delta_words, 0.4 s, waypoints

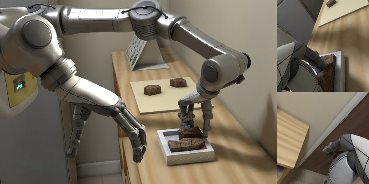R -80 337 740, 0 100 0, 99 0 -14, 104, tips 9 -10 133, 25 112 135, 7 113 135, -11 113 131. L 143 515 1242, 0 100 0, 60 0 -80, 52, tips 12 -13 134, 26 -81 135, 7 -81 135, -11 -47 60. Base. Camera 1427, -2 30 95, 100 6 0

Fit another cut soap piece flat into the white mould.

R right 0 L up 9 tipaway 0 open 16t499506500i500489500m500489500r500502505 B500500500
